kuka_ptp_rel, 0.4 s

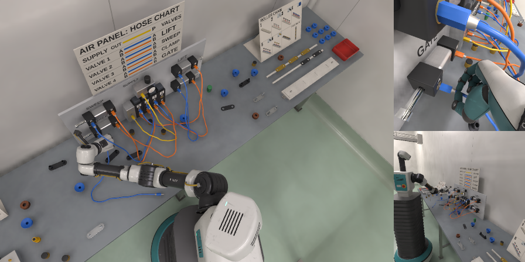R joints 38 22 45 -24 -98 142, 458 -576 946, 20 -35 -92, -87 -50 0, 0, tips 18 36 106, 20 51 109, 6 44 66, -10 42 59, -22 41 53. Torso joints 463. Base. Camera 199 23 2301, -16 -41 -90, -98 14 11

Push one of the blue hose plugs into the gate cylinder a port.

GRIP(6.9)
SET_thumb({thumb_x -0.5, thumb_y -13.1, thumb_z 4.4})
SET_index({index_x -1.6, index_y 19.5, index_z 5.0})
SET_middle({middle_x 0.0, middle_y -0.2, middle_z 7.2})
SET_ring({ring_x 0.0, ring_y -0.2, ring_z 3.4})
SET_little({little_x -0.9, little_y -1.0, little_z 5.4})
